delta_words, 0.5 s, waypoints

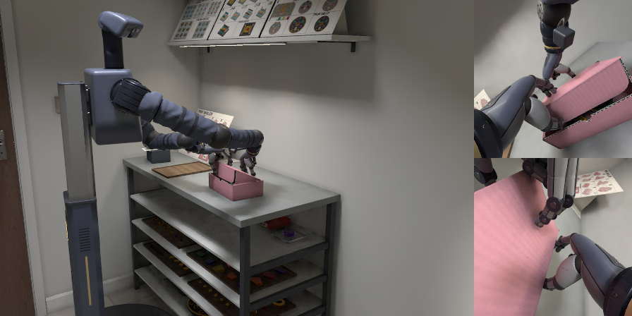R 57 546 1943, 19 98 9, -42 0 91, 73, tips 14 4 125, 23 92 126, 6 92 125, -10 40 60, -21 40 54. L -64 497 1900, 34 92 21, -80 40 -45, 56, tips 14 -12 124, 24 -82 125, 6 -83 125, -10 -40 66, -22 -39 60. Base. Camera 1457, 0 23 97, 100 0 0

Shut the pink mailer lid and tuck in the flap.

R down 1 away 1 tipaway 0 open 5t501497500i501501500m500502500r499500503l500500503 L left 3 down 15 near 2 tipnear 7 tipleft 12 open 4t501500500i500497500m500497500r500500500l500500500 B500500500
